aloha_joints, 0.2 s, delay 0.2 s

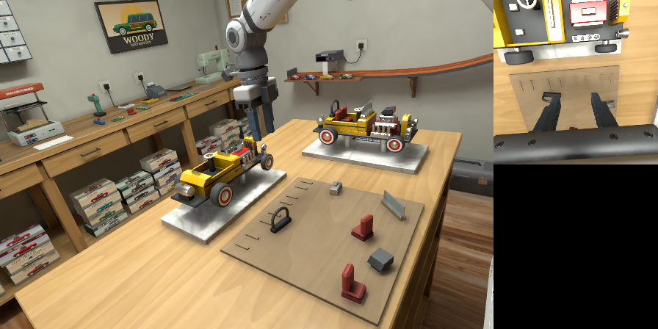R joints 12 35 85 -1 63 -13, 635 -126 207, -5 0 -100, 1 -100 0, 46. Torso joints 543. Camera 213 403 451, 62 -66 -43, -77 -62 -15
[0.212, 0.608, 1.478, -0.011, 1.106, -0.221, 0.42, 0.543]

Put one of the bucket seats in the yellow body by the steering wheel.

[0.128, 0.430, 1.851, -0.015, 0.961, -0.143, 0.42, 0.543]
